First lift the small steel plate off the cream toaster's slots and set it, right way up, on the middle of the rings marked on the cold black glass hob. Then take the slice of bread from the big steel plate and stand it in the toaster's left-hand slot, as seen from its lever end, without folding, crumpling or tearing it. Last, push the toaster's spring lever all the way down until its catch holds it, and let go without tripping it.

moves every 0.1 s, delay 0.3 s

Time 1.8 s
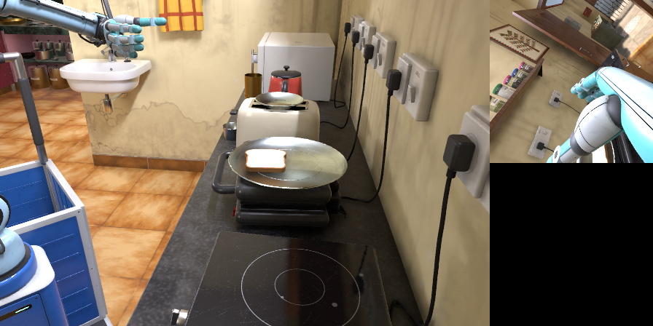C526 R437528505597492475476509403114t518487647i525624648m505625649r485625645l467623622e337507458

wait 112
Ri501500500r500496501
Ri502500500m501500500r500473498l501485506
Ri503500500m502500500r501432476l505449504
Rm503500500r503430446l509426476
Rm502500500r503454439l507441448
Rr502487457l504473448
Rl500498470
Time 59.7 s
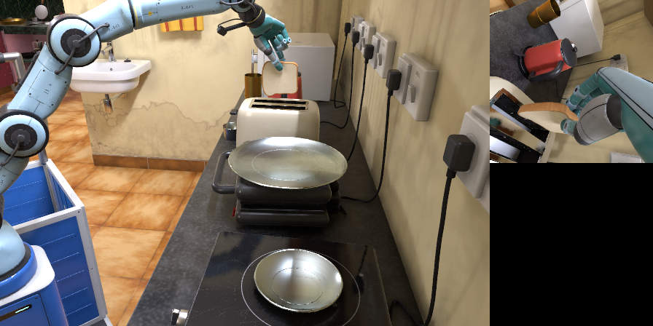C526 R524562555550586489522500598004t518545647i528566649m507567648r488549573l475548566e398532482

hold
hold
hold
hold
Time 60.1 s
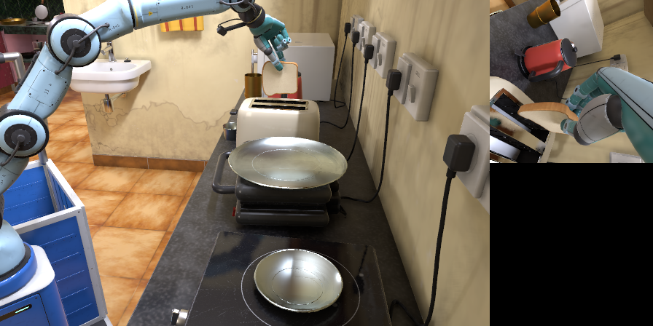C526 R524562555550586489522500598004t518545647i528566649m507567648r488549573l475548566e398532482

hold
hold
hold
hold
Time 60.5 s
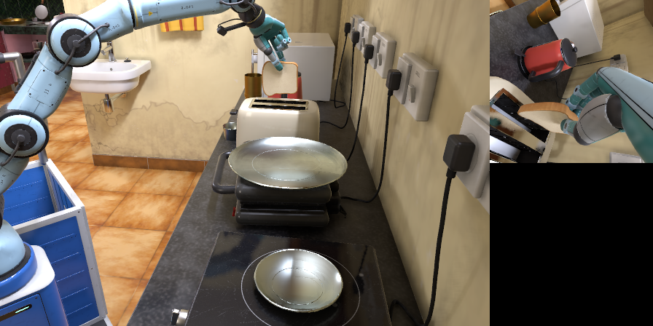C526 R524562555550586489522500598004t518545647i528566649m507567648r488549573l475548566e398532482

hold
hold
hold
hold
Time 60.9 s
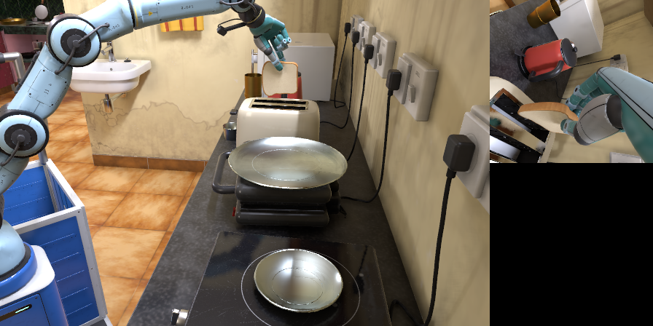C526 R524562555550586489522500598004t518545647i528566649m507567648r488549573l475548566e398532482

hold
hold
hold
hold
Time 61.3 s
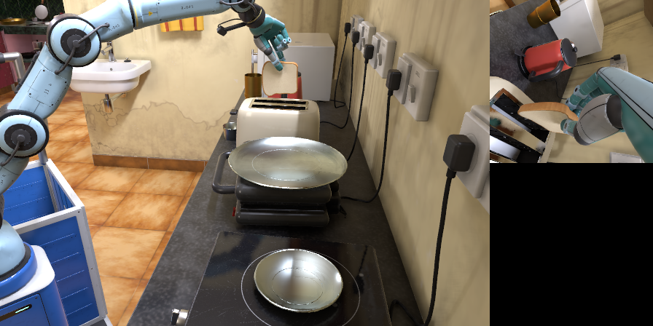C526 R524562555550586489522500598004t518545647i528566649m507567648r488549573l475548566e398532482

hold
hold
hold
hold
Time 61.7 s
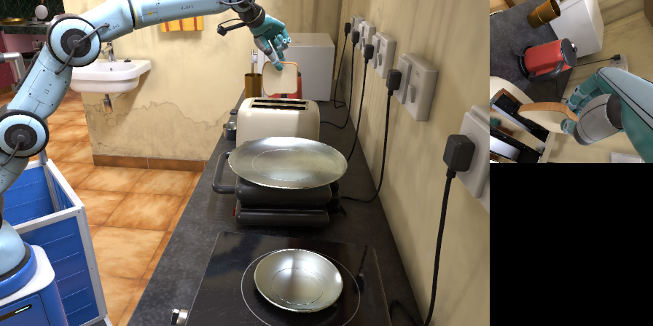C526 R524562555550586489522500598004t518545647i528566649m507567648r488549573l475548566e398532482

hold
hold
hold
hold
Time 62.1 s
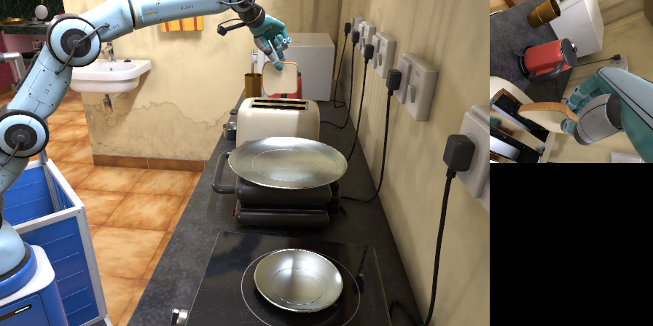C526 R524562555550586489522500598004t518545647i528566649m507567648r488549573l475548566e398532482

hold
hold
hold
R500504499500504501500
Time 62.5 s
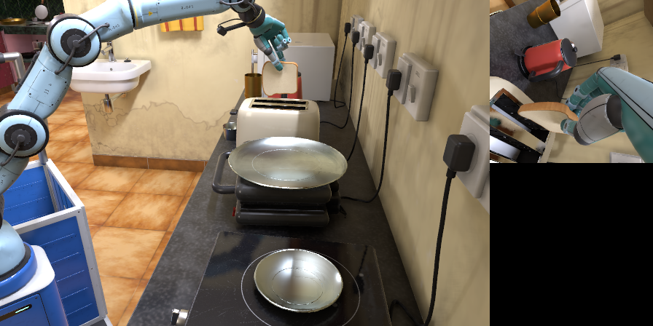C526 R524562555550586489522500598004t518545647i528566649m507567648r488549573l475548566e398532482

R500510498500507503500
R500517498501509504500
R500522498501508504500
R499526499
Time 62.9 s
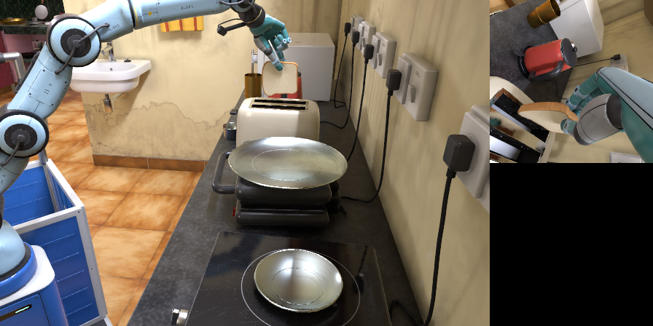C526 R524563555549586488525500597004t518545647i528566649m507567648r488549573l475548566e398532482

R499528499
R499530499
R500530500
R500528500
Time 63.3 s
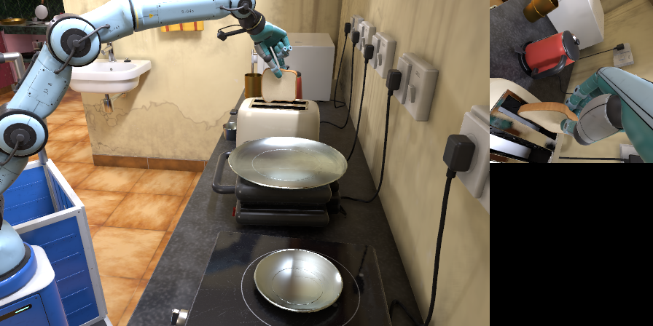C526 R524569554545588485531500595004t518545647i528566649m507567648r488549573l475548566e397532482

R500526500
R499524500
R499521500
R499514500
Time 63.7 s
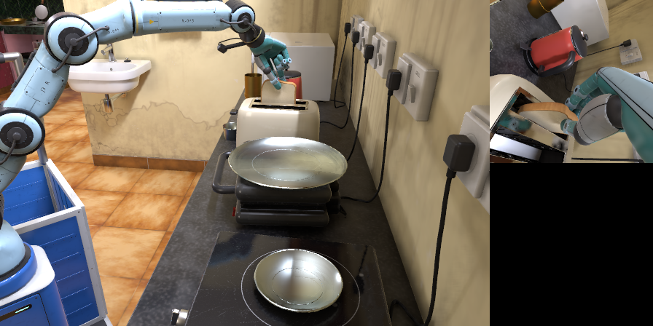C526 R524579554545588485531500595004t518545647i528566649m507567648r488549573l475548566e397531482

hold
hold
hold
hold
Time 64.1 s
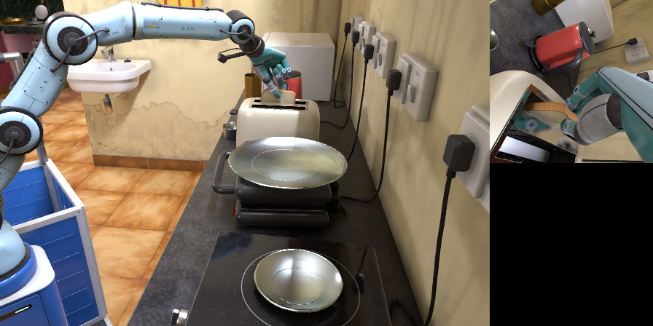C526 R524585554545588485531500595004t518545647i528566649m507567648r488549573l475548566e396531482

hold
hold
Rt500499500i500501500m500501500r500500501l500500501
Rt500494501i501506501m500505501r500500502l500500502
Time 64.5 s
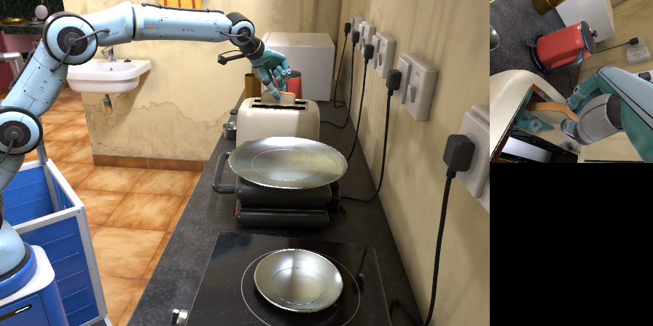C526 R524585554545588485531500595004t518545647i528566649m507567648r488549573l475548566e396531482

Rt500490501i501510501m500509501r500500502
Rt500490501i500510501m500509501r500500502l500500502
Ri500506500m500506500r500500502l500500502
Rr500500502
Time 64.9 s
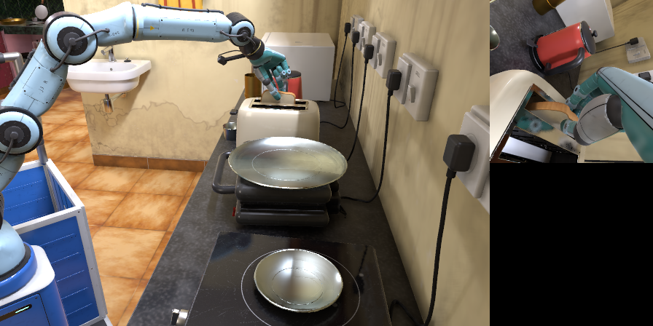C526 R524585554545588485531500595010t518542647i528569649m507570649r488549575l474547568e396531482

Rr500500502l500499501
Rr500499502
Rl501499501
hold
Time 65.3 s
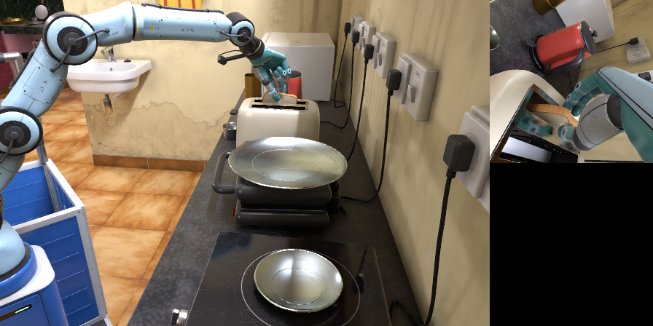C526 R524585554545588485531500595026t518534648i528577649m507578649r488549577l474547570e396531482

R500499500
R499497500
R498493500
R496487500
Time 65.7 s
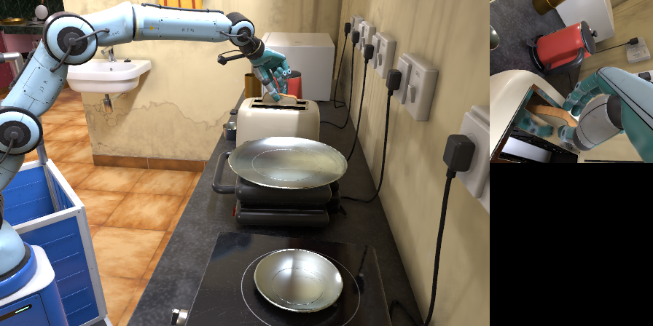C526 R524585554545588485531500595026t518534648i528577649m507578649r488548579l475546571e396531482

R494481501
R492475502
R492477502
hold
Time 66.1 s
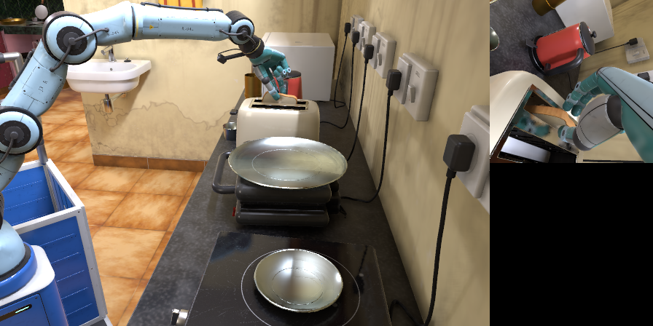C526 R523583554545588485531500595026t518534648i528577649m507578649r488548579l475546571e396531482

R497493500
hold
hold
hold
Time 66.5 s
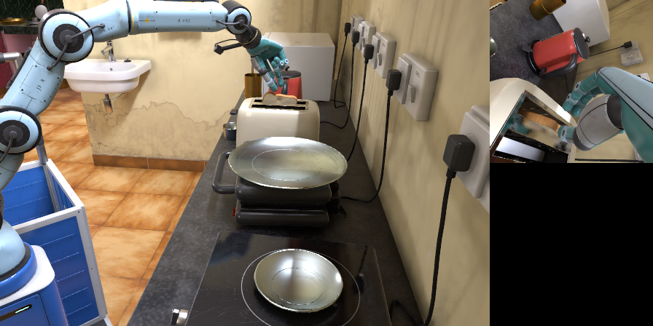C526 R521577555545588485531500595026t518534648i528577649m507578649r488548579l475546571e394530481

hold
hold
hold
hold
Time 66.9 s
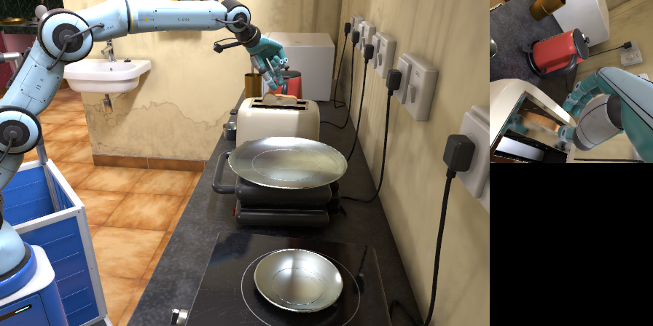C526 R521576554545588485531500595026t518534648i528577649m507578649r488548579l475546571e394530481

hold
hold
hold
R493493500503502499500
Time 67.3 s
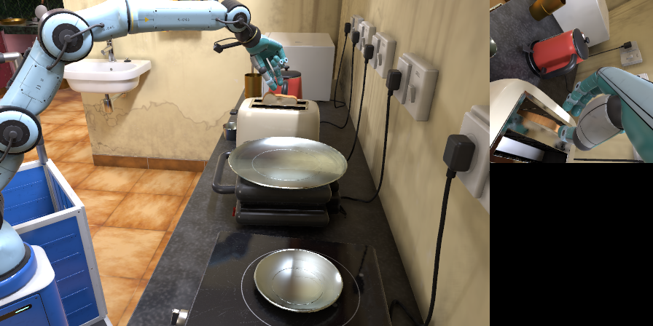C526 R521576554545588485531500595026t518534648i528577649m507578649r488548579l475546571e394530481

R487487501508504497500
R479480501514507495500
R476478502520510494500
R472479501524511494500
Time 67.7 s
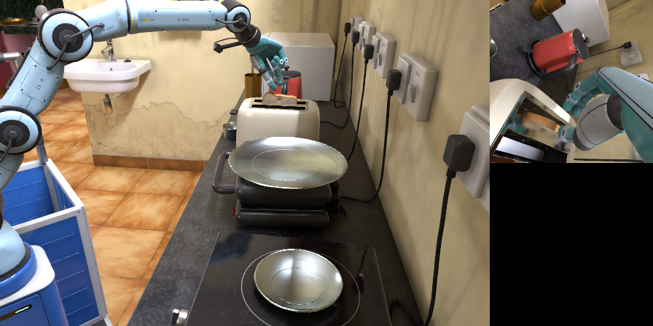C526 R520575555545588487533498594026t518534648i528577649m507578649r488548579l475546571e392528480

R471482500527512494500
R470488498528514493500
R470494496527517494500
R471501495524520495500
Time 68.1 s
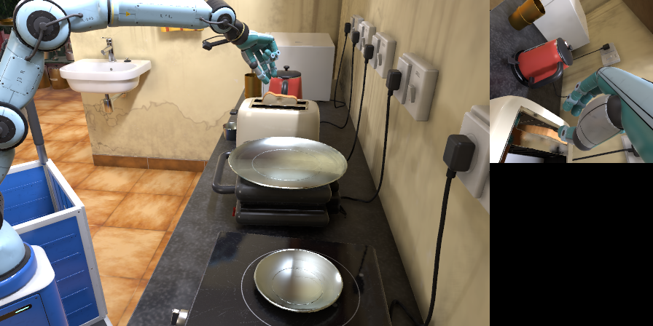C526 R512568556550587502542474587026t518534648i528577649m507578649r488548579l475546571e379520474

R472505494522521495500
R473509495520523496500
R472511496519524495500
R472514495518526496500
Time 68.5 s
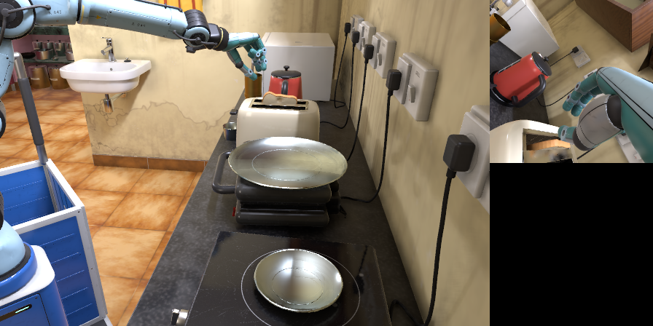C526 R504567556556582515553451570026t518534648i528577649m507578649r488548579l475546571e366514468

R471516495516528497500
R469519495514530498500
R468524496512530498500
R471532496510529497500
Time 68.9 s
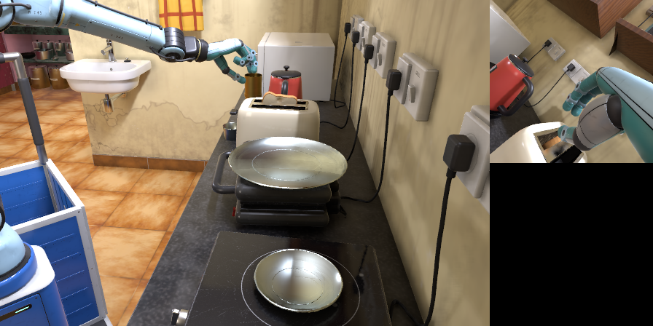C526 R496569555564575516565436542026t518534648i528577649m507578649r488548579l475546571e358512468

R477540497507526497500
R486542499504520497500
R495539500
R500528501
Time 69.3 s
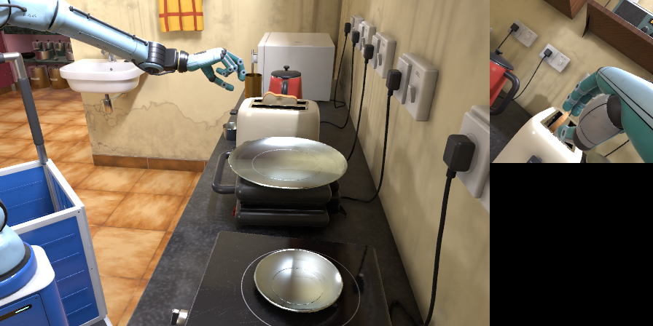C526 R486579552569572505571430507026t518534648i528577649m507578649r488548579l475546571e356513473

hold
hold
hold
hold
